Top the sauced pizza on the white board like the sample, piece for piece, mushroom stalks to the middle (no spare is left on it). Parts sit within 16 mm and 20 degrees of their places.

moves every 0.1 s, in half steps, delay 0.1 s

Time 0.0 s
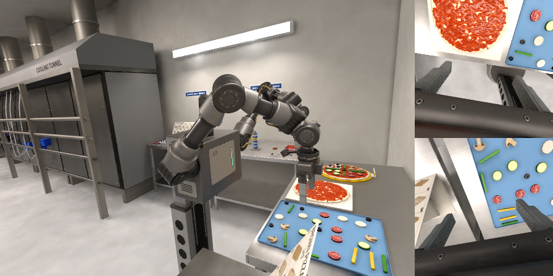C511 R581591423500600500560500580110e517497421 L624585540500600500440500420110e594501595

hold
R500496500 L500496500
R500486500e500486500 L500486500e500486500
R500470500e500470500 L500470500e500470500
R497456499e500456500 L498456501e500458500
R497446499e496452501 L498446501e496452499
R498446501e496452501 L498446501e496452499
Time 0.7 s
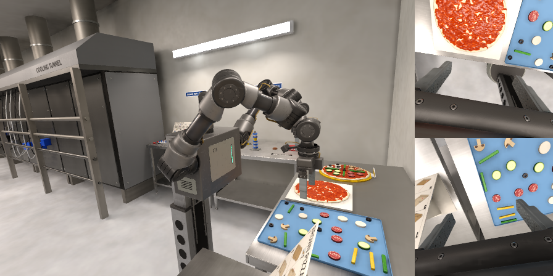C511 R581586423500600500560500580110e517492421 L624580540500600500440500420110e594495595

R500454500e500456500 L500452500e497454499
R500456500e501456502 L500454500e499456498
R500460500e500458500 L502460499e502458499
R500456500e500458500 L499458498e500458500
R500458500e502458499 L498460501e500458500
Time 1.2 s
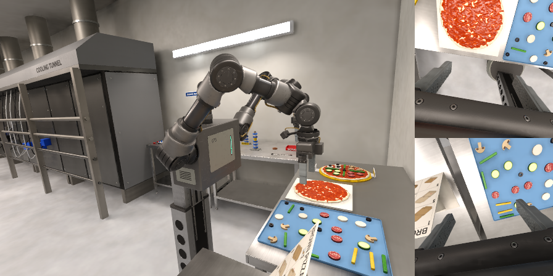C511 R581573423500600500560500580110e516480422 L624567540500600500440500420110e593484595

R500458500e502458499 L498458501e500458500
R500460500e502458499 L500458500e502458499
R500458500e500458500 L500458500e502458499
R500464500e502460499 L500464500e504460501
R500476500e503468497 L500476500e507468502
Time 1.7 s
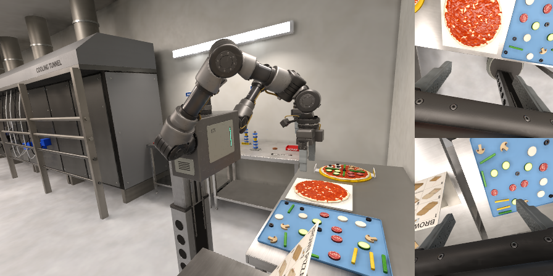C511 R581562423500600500560500580110e516470421 L624556540500600500440500420110e594473595

hold
hold
R499500498
hold
hold
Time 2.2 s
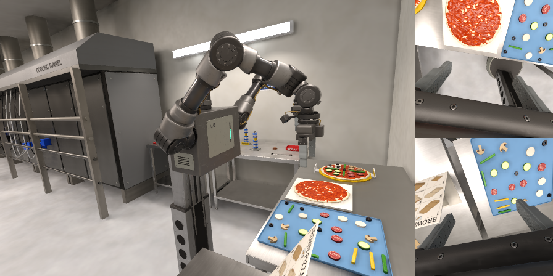C511 R581560423500600500560500580110e517466421 L624554540500600500440500420110e594469595

R498498501
B494500500
B481500500
B465500500
B453500500
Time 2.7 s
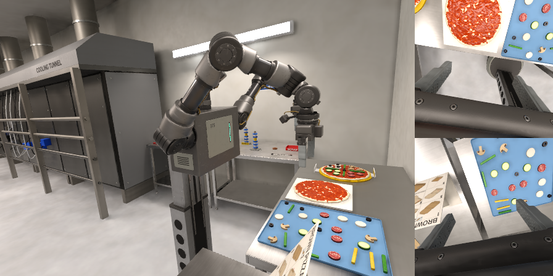C511 R580560424499600500560500580110e514465423 L623554541499600500440500420110e592469597

L482492510 B448500500
B450500500
B459500500
B475500500
B491500501
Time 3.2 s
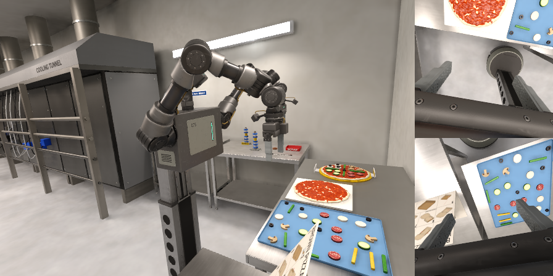C511 R557558441501600500560500580110e495465438 L600553558501600499440500420110e572469611

B500500505
B502500513
B500500521
R494494508 L493496509 B500500529
B499500537
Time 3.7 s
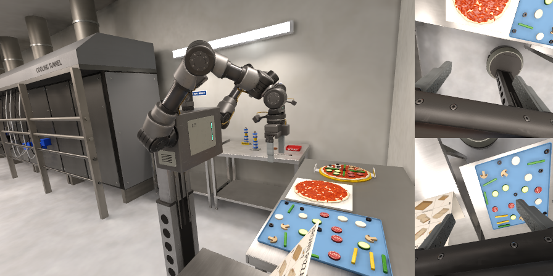C511 R561560443500600501558500582110e496466440 L601554561500600500442500418110e568469616

B500500545
B500500550
R504502499 L504502499 B500500556
B500500562
L495498504 B500500568
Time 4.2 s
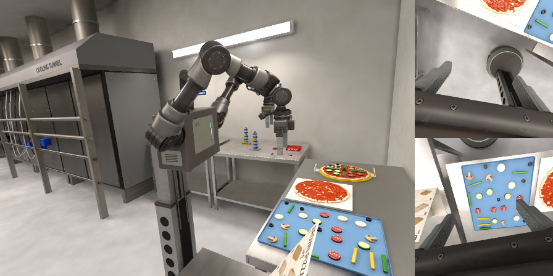C511 R574560461500600500543500590110e511466447 L593554585500600500457500410110e552469633

B500500572
R499498503 B500500576
B500500580
B500500582
B500500585
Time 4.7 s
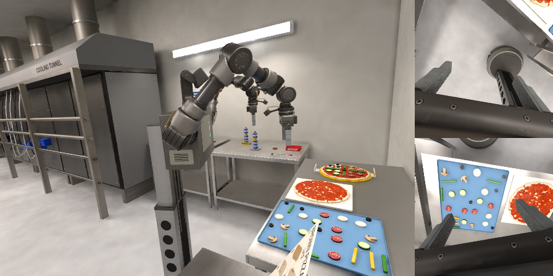C511 R588559494500600500518500598110e532466463 L574553618500600500482500402110e522469653

B500500587
B500500586
L496500501 B500500585
B500500585
R499500498 B500500584
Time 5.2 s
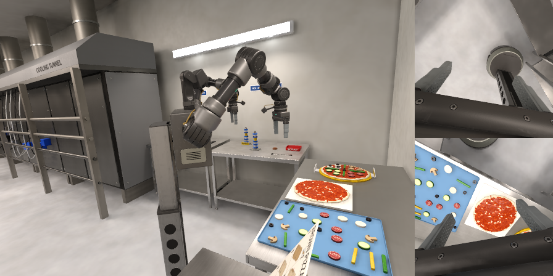C511 R594559535500600500487500599110e550466488 L542554648500600500513500401110e482469666

B500500582
B500500579
B500500575
B500500570
R501500497 L501498497 B500500565
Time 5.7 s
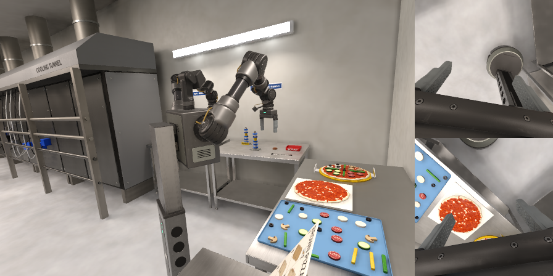C511 R588559573500600500458500591110e559466516 L505554667500600500542500409110e442469666

B500500559
B500500554
R501500497 B500500547
L502500499 B500500541
B500500533
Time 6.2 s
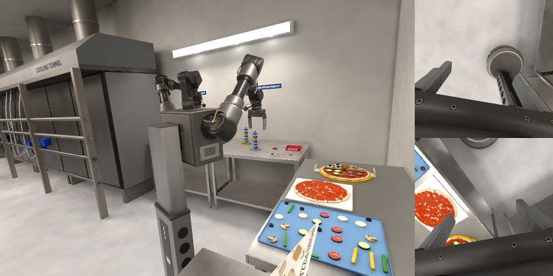C511 R576559599500600500440500580110e561466536 L476553672500600500560500420110e415469658

B500500525
R503500497 B500500518
L506498498 B500500510
R503500497 B502500503
B510500500
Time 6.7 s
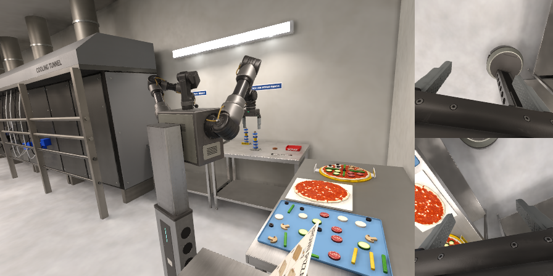C511 R570559608500600500433500575110e560466544 L464553673500600500567500425110e404469654

B523500499
B536500500
B547500500
L510506509 B555500500
B561500500
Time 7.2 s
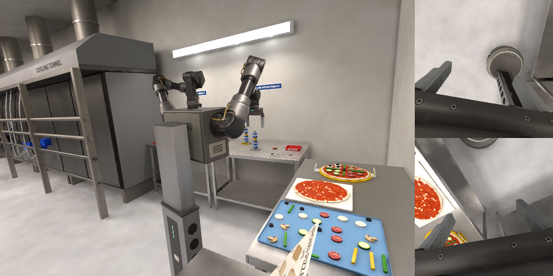C511 R580559616500600500433500574110e570465554 L474553681500600500567500425110e415469663

B566500500
B566500500
B564500500
B558500501
B552500501
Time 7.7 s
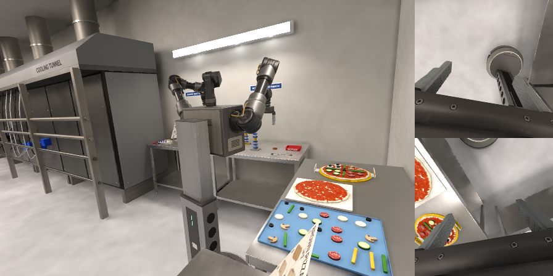C511 R606559639500600500433500574110e595465576 L499554704500600500567500425110e440469685

B542500500
B531500500
B518500500
B507500498
B500500490
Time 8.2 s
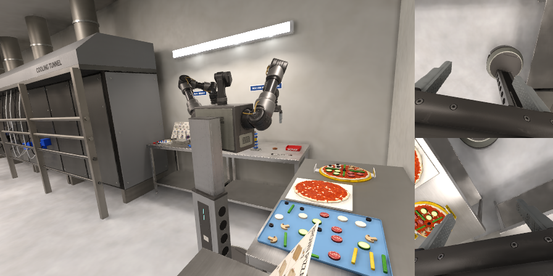C511 R621560653500600500433500574110e610466589 L515554718500600500567500425110e455469699

B499500477
R501498496 L501498497 B500500463
B500500451
R510504499 B500500440
B500500432
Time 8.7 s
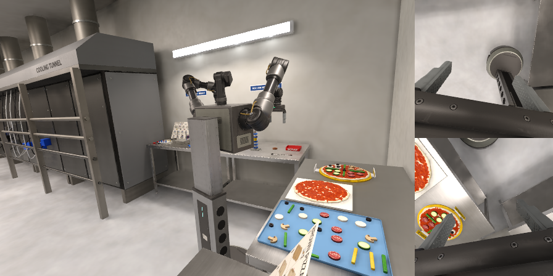C511 R627559642500600500441500580110e611465580 L527553717500600500559500419110e467469704

L501498496 B500500426
B500500422
R499498496 B500500422
B500500423
B500500428
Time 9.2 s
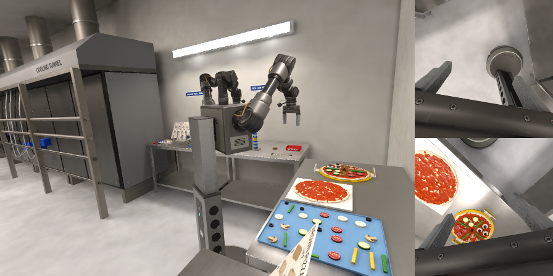C511 R640559608500600500464500593110e608465553 L564553707500600500535500406110e503469711

B500500433
B500500443
R496498501 B500500455
B500500467
R498500505 L497500503 B500500479
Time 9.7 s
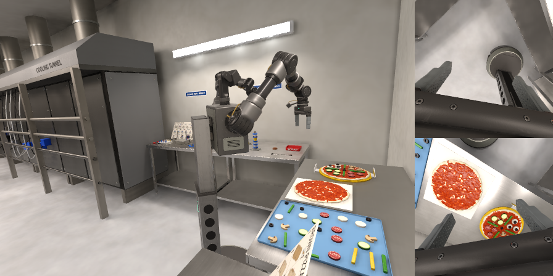C511 R645559578500600500486500599110e600465532 L593553692500600500514500401110e533469710

R499500504 L498500505
R499500504 L498500505
hold
L498500501
hold
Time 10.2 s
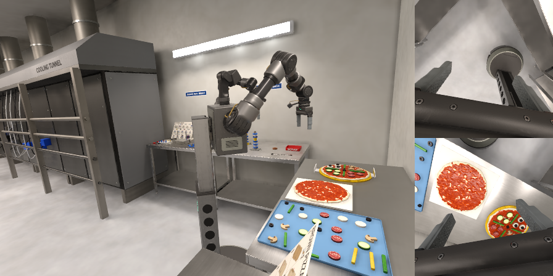C511 R644559574500600500490500599110e599465529 L597553690500600500510500400110e538469709

hold
hold
hold
hold
R495514480500514500460
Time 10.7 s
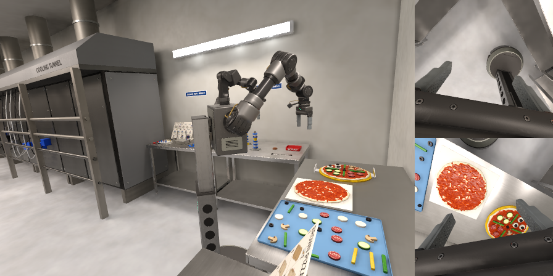C511 R644559574500600500490500599110e599465529 L597553690500600500510500400110e537469710

R493530456500530500460
R490546429500544500460
R488556417500552500460e536526415
R485562410500558500469e549548394
R485562410500558500500e551564387
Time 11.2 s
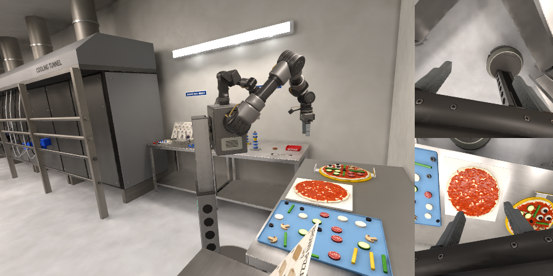C511 R642570560500600500523500597062e603468518 L596553690500600500510500400110e537469710

R485562410500558500500e545572387
R484560412500556500500e535572394
R484562412500556500500e523570403
R484562412498556501500e514570408
R484562412498558501500e507572411
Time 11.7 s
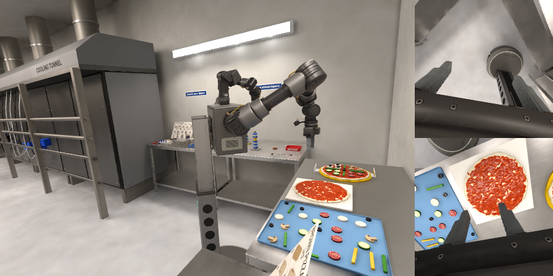C511 R638586537500600500568500573052e613486489 L597553690500600500510500400110e537469710

R486562412500558500500e497566414
R486562412500558500500e490572412
R486562412500558500500
R483564410500558500500
R484564412499558498500
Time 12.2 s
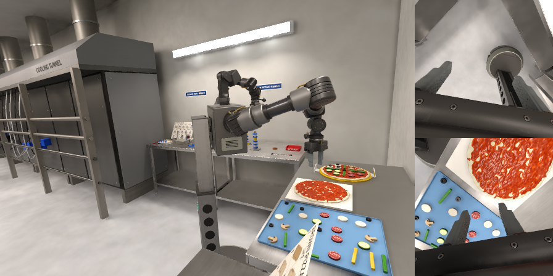C511 R634602515500600500596500530052e612504466 L597553690500600500510500400110e537469710

R484564412498558501500e467562429
R485562414498556501500e463568430
R488562417500558500500
R489558427499556498500
R491548444500546500500
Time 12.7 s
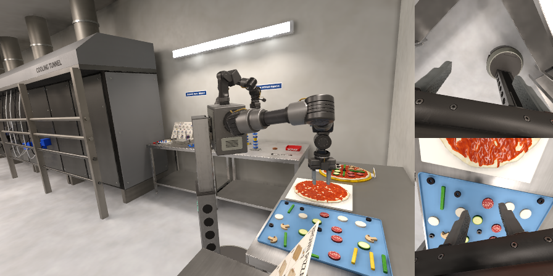C511 R630618493500600500598500478052e603520448 L597553690500600500510500400110e537469710

R493534462500532500500e475536471
R496518482500518500500e486528484
R498508494
hold
hold
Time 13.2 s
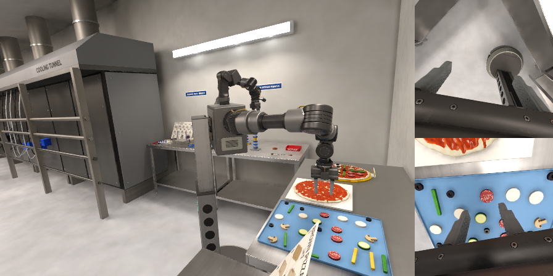C511 R629624486500600500591500459052e597528442 L596553690500600500510500400110e537469710

hold
R501524496
R499552492
R498576488
R499584485e503556501 Le500502500
R500574487e500552500
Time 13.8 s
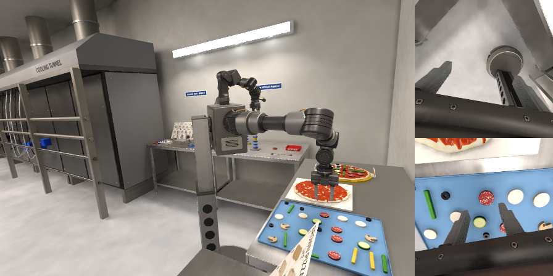C511 R629633484500600500591500459052e599533443 L596553690500600500510500400110e537469710

R499556490499500498500
R501528496
hold
hold
hold
